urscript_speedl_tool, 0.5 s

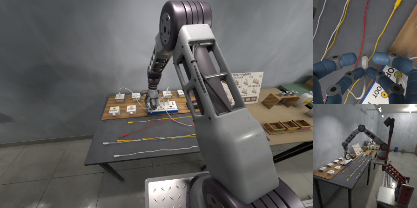R -37 552 514, -8 94 -33, -57 22 79, 22, tips 18 -19 131, 18 19 130, -18 8 146, -18 -9 146. Base. Head -6 45. Camera 692, 0 70 71, 100 0 0

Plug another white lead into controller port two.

speedl(in_tool([-0.069, 0.064, -0.038, -0.05, -0.68, 0.16]), a=5)
rq_move(210)
set_thumb([0.000, 0.000, 0.000])
set_index([0.000, 0.000, 0.000])
set_middle([0.000, 0.000, 0.000])
set_ring([0.000, 0.000, 0.000])
set_base([0.000, 0.000, 0.000])
set_head([0.00, 0.00])
